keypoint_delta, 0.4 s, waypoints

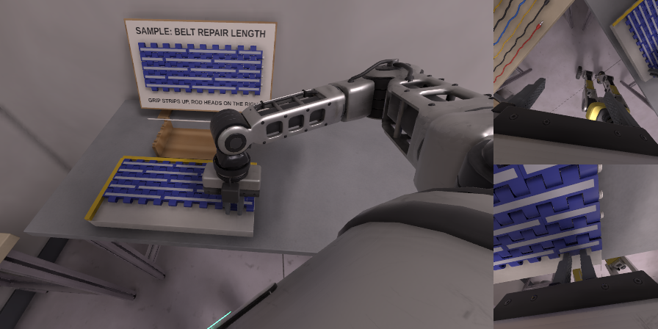R -30 433 219, -2 98 -17, 100 0 -7, 17. L -376 113 -38, 0 100 0, 85 0 53, 110. Base. Head -32 51. Camera 483, 0 78 63, 100 0 0

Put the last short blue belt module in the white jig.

R499500504492500501512500499 L501500501 B500500500 E501500
